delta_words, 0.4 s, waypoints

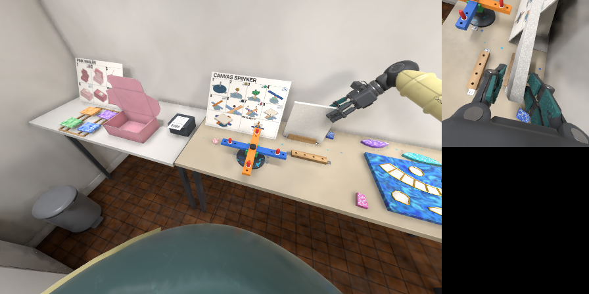R 519 399 600, -56 82 14, 32 6 94, 46. Base. Camera 576, 0 72 69, 100 0 0

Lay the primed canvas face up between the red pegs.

R right 0 tipaway 0 close 40 B500500500
